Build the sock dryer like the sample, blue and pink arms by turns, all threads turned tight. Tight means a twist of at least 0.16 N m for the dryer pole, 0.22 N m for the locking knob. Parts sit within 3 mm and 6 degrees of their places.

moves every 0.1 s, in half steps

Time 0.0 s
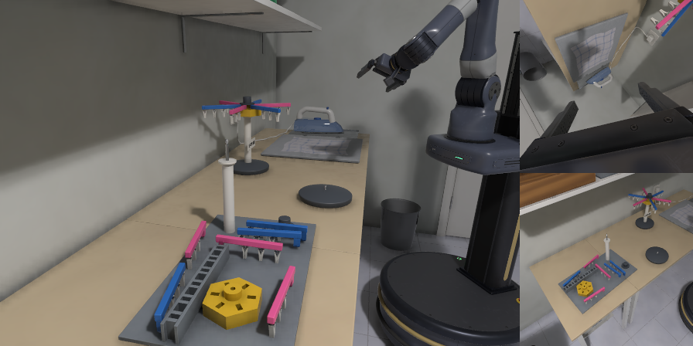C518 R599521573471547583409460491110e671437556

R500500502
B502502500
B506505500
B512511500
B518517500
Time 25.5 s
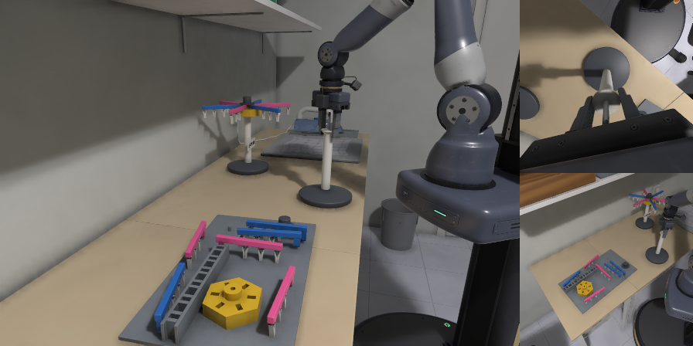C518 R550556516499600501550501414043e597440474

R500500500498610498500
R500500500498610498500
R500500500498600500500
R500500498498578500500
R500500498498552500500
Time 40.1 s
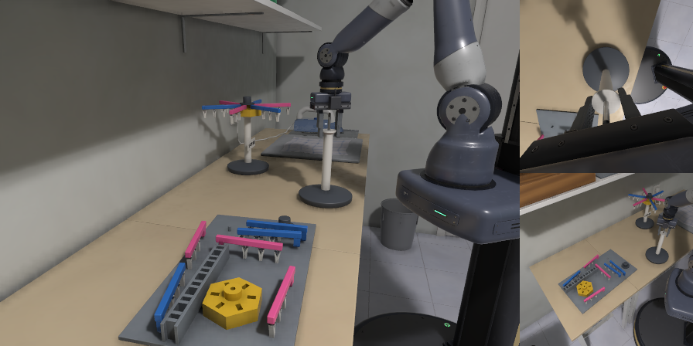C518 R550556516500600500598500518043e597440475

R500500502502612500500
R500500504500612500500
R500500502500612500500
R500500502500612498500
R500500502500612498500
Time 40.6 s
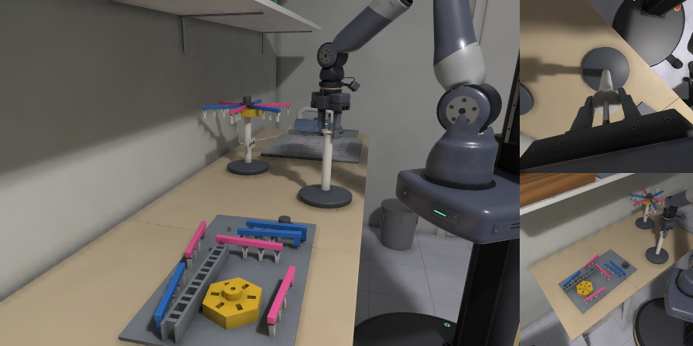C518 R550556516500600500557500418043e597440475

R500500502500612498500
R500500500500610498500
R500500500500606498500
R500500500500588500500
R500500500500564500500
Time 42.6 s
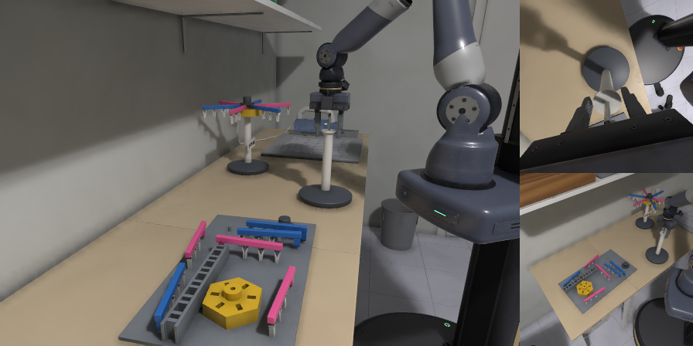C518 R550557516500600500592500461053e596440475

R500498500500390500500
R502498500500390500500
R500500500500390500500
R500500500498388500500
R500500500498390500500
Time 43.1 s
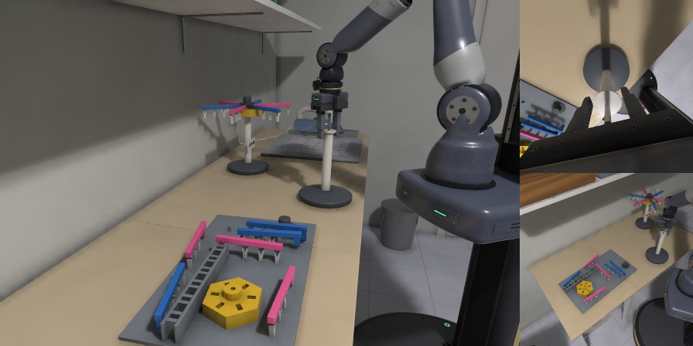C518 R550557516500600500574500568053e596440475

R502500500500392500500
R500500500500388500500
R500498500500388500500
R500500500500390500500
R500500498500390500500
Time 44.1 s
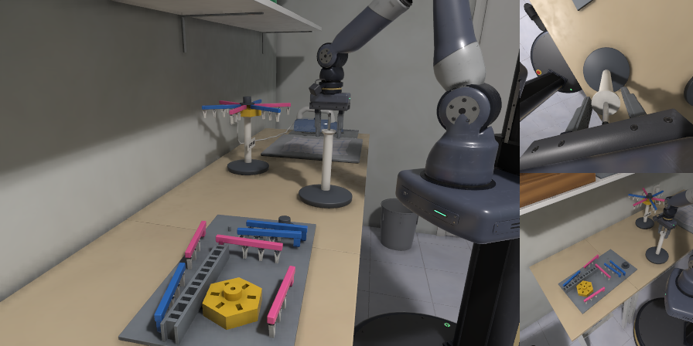C518 R550557516500600500405500532053e597440475

R500498500500390500500
R500498500498394500500
R500500500500412500500
R500500500500436500500
R500500498500468500500
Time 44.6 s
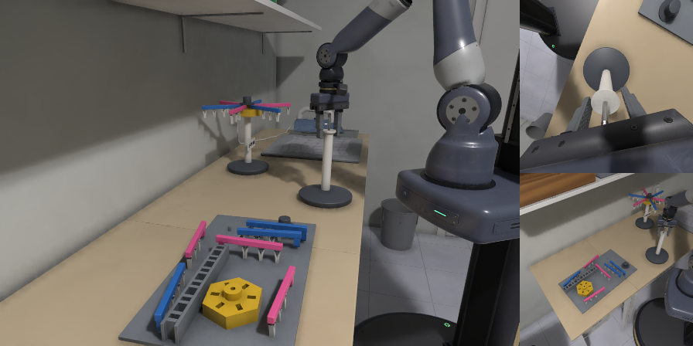C518 R550557516500600500414500449053e596440475

R502500500500490500500
hold
hold
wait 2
R500498500500500500460
R500498500500500500460
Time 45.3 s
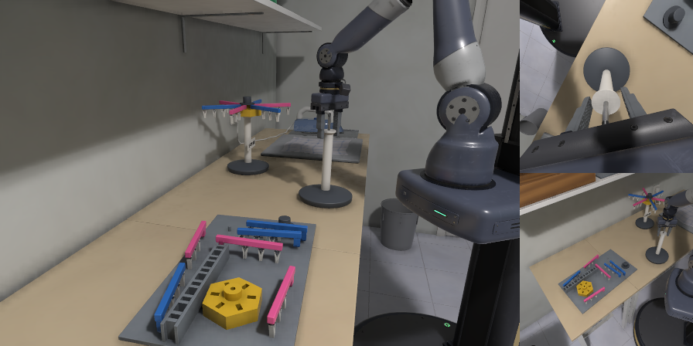C518 R550557516500600500417500445053e597440475

R500500500500500500460
R498500498500500500490
R498500498500512500490
R500500500500534502490
R500500500500562500500
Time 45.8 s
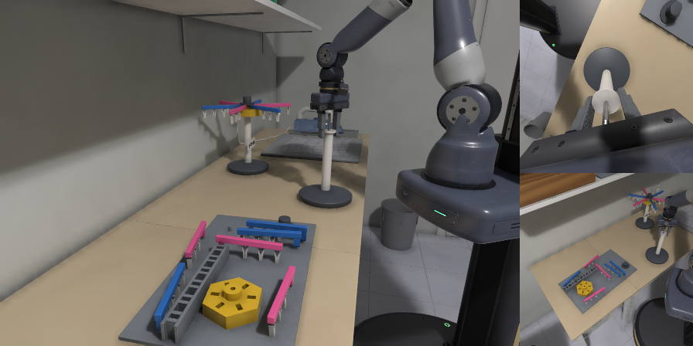C518 R550556516500600500411500455043e597440475

R498500498500590500500
R498500498502604500500
R498500498502612500500
R498500498502610500500
R498500498502608500500
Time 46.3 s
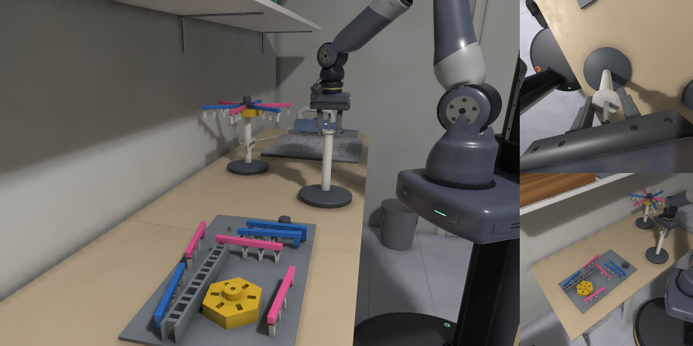C518 R550556516500600500411500546043e597440475

R498500498500610500500
R498500498500610500500
R498500498502608500500
R496500498502610500500
R496500500502610500500
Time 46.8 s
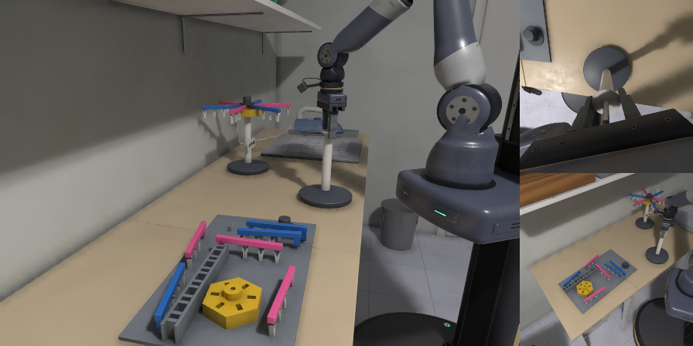C518 R550556516500600500494500600043e597440475

R498500500502612500500
R498500500502610500500
R496500500502610498500
R496500500502610498500
R498500500502610498500
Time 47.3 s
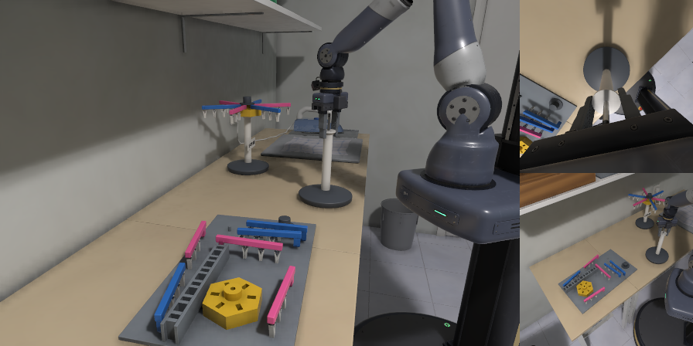C518 R550557516500600500577501564043e597440475

R498502500502612498500
R498502500502610498500
R498502500500612498500
R498502500500612498500
R498500500500610498500
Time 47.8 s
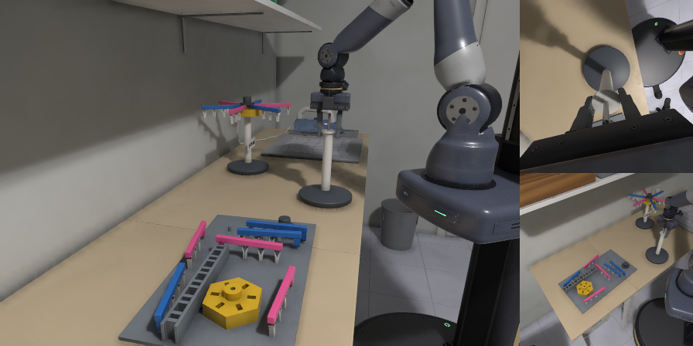C518 R550557516499600500590501457043e597440475

R500500500500610498500
R500500500500610498500
R500500500498612498500
R500500500498610498500
R500500500498612498500
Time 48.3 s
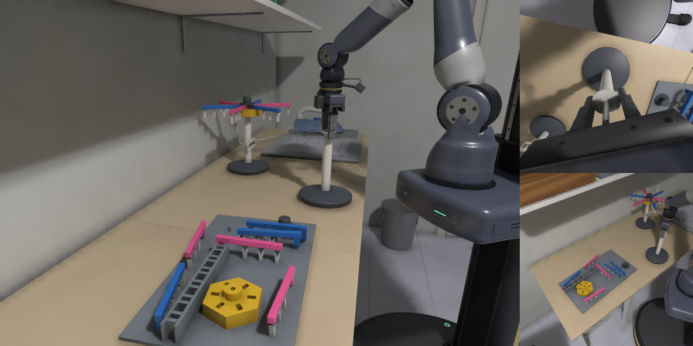C518 R550557516499600501508501400043e597440475

R500500500498598498500
R500500500498576500500
R500500500498548500500
R500500498498520500500
hold
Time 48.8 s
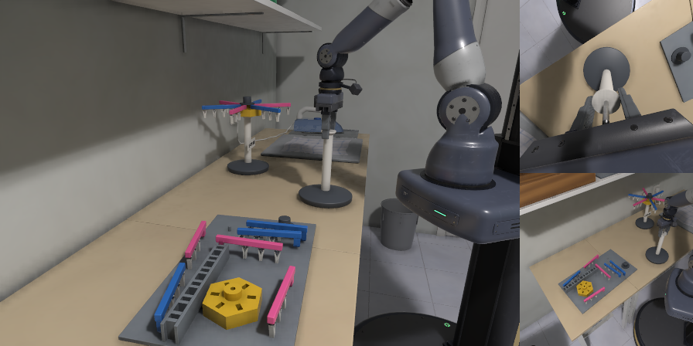C518 R550557516500600500451500413043e597440475

hold
R500500500498480500510
R500500500498456500500
R500500500498430500500
R500500498498410500500
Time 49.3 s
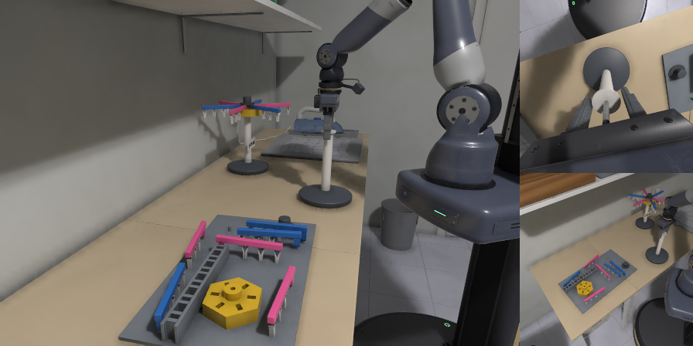C518 R550557516500600500472500404053e596440475

R500500498498402500500
R500500500500402500500
R500500500500402500500
R500498500500400500500
R500498500498400500500
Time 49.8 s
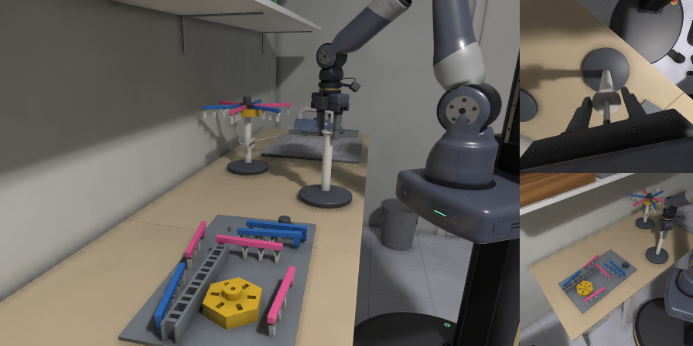C518 R550557516501600500566500425053e596440475

R500500500498400500500
R500500500500400500500
R500500500500400500500
R502498500498402500500
R502498500498404500500
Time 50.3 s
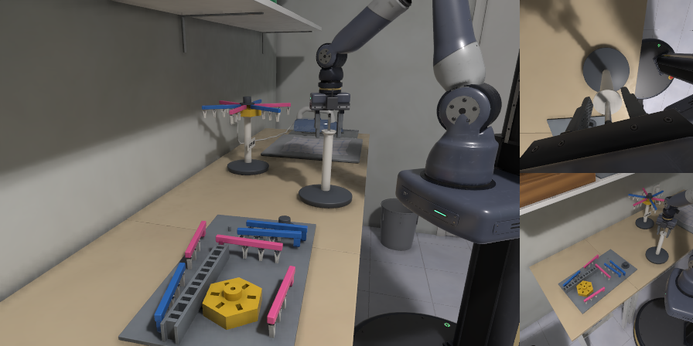C518 R550557516501600500600499509053e596440475

R500500500500422502500
R500500500500446500500
R500500500500470500500
hold
hold
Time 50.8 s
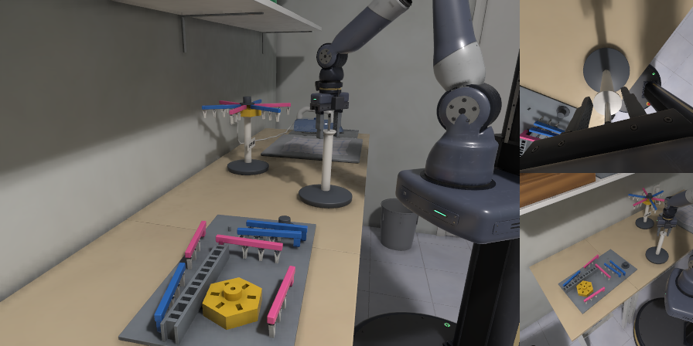C518 R550557516500600500586500551053e596440475

hold
R502498500500500500460
R502498500500500500460
R500500498500500500460
R500500498500500500490
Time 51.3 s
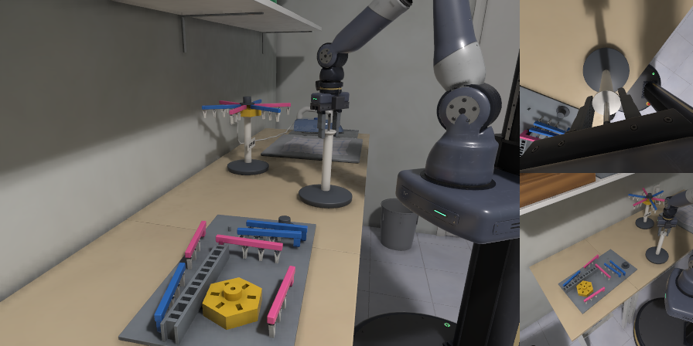C518 R550557516500600500586500551043e597440475

R500500498500512500490
R500502498500530500490
R500502498500554500500
R500502498500578500500
R500504498500590500500
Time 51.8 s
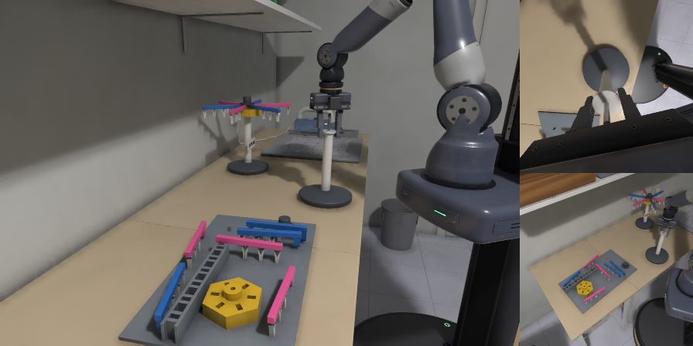C518 R550557516500600500599500515043e597440475

R500504498500594500500
R500504498500598500500
R500504498500596500500
R498504498500586500500
R498504498500566500500
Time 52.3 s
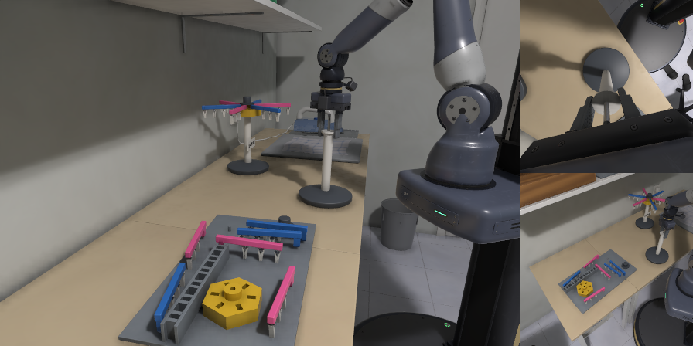C518 R550557516500600500572500431043e597440475

R498504498500550500500
R498504498500546500500
R498504500500542500500
R498504500500538500500
R498504498500532498500
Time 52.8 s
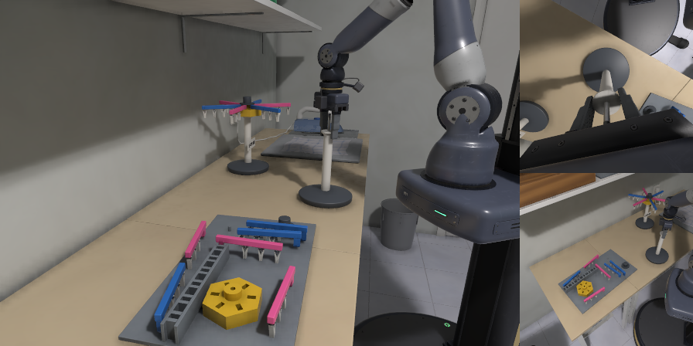C518 R550557516500600500543500410043e597440475

R498504498500528498500
R498504500500524500500
R498504500500518500500
R498504500500514500500
hold
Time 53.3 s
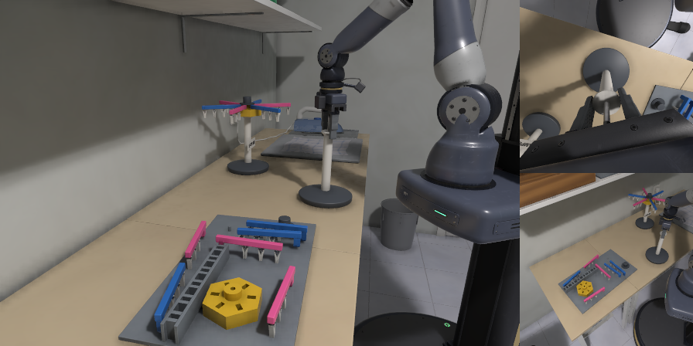C518 R550557516500600500526500403043e597440475

hold
R500500500500500500500
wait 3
R500500500500500500510
hold
hold
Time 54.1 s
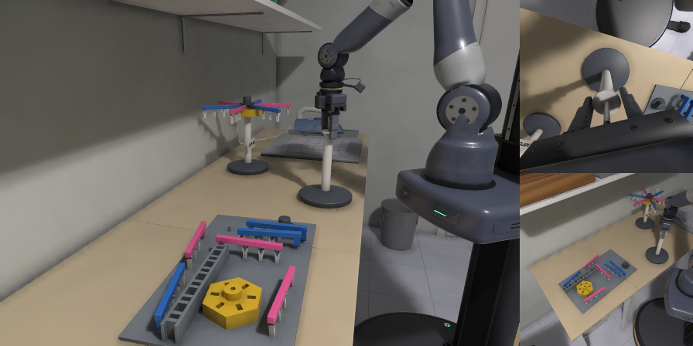C518 R550557516500600500526500403052e597440475

hold
R500498500
R500482500500502500500
R498462498
R498432498500500500500
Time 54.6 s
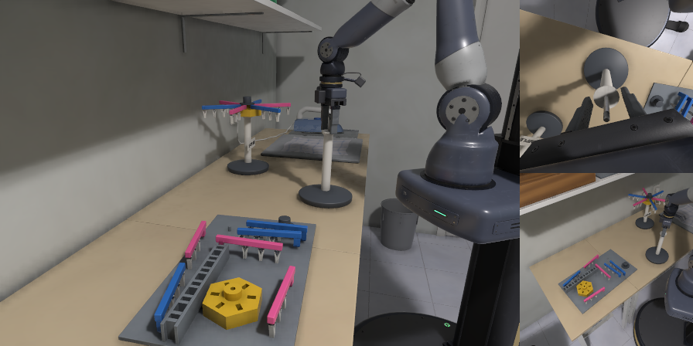C518 R550551516500600500525500403053e599439473

R498408494500496500500
R483418461500472504500
R462448419500442510500
R449486395502424514500
R447514390504420514500
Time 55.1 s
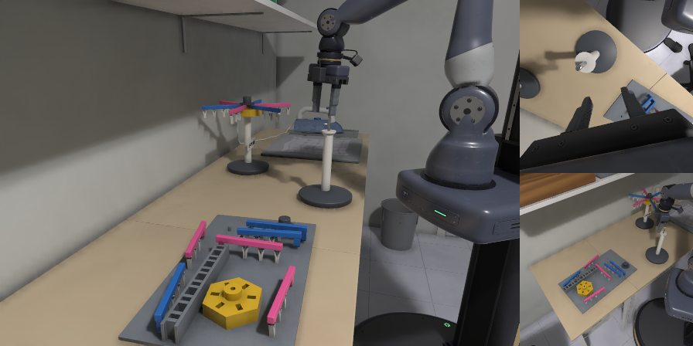C518 R541537498492600500564505423053e609436461

R445532388506420514500
R445540390508420516500
R445546388508418516500
R447546388510420514500
R447546390512422514500
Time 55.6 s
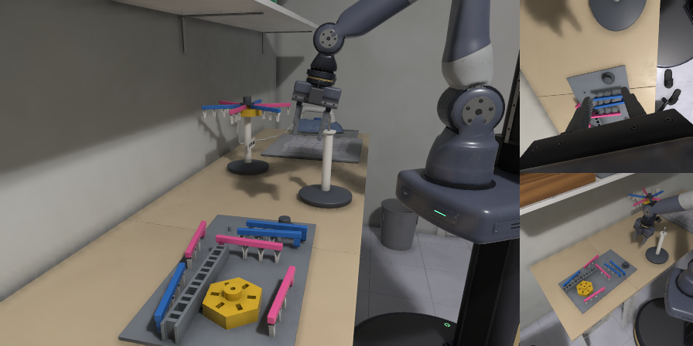C518 R526548468480598500597520488053e604436458

R449546391512422512500
R449546391514422512500
R447546390514422512500
R447546388516422510500
R449546387516422510500
